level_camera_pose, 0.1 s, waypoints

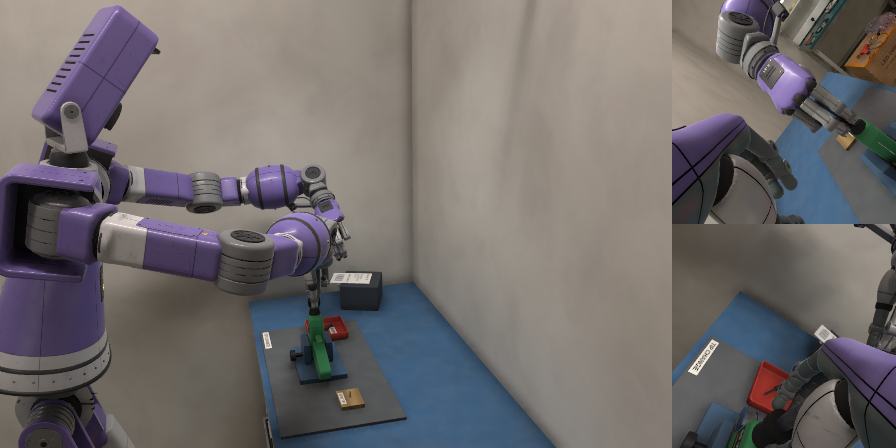R -76 596 1348, 1 100 -1, -6 1 100, 30, tips 15 24 124, 24 69 125, 6 69 126, -10 41 65. L -12 536 1488, 35 91 -24, -8 28 96, 23, tips 15 -28 124, 23 -66 126, 7 -66 125, -10 -40 66. Base. Camera 771, -1 29 96, 100 4 0
R481649587501600499494501600030t500500500i500500500m500500500r500500500 L497634622535591476492528596023t500500500i500500500m500500500r500500500 B500500500

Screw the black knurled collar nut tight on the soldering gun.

R481649587500600500455501589030i500501500 L497634622535591476492528596024t500501500
